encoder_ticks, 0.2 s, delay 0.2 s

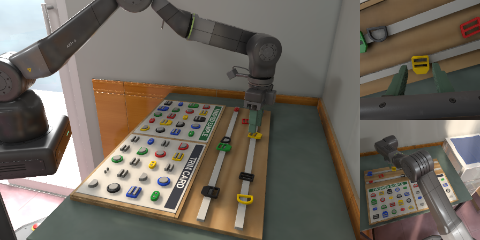R joints 5 67 39 0 74 34, 760 -132 54, -1 0 -100, 64 77 -1, 42. Torso joints 430. Camera 430 -854 439, 13 89 -43, 99 -15 -2
2110,2808,2493,2046,2895,2437,42,430

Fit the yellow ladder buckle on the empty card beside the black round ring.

2109,2819,2499,2047,2875,2436,42,430
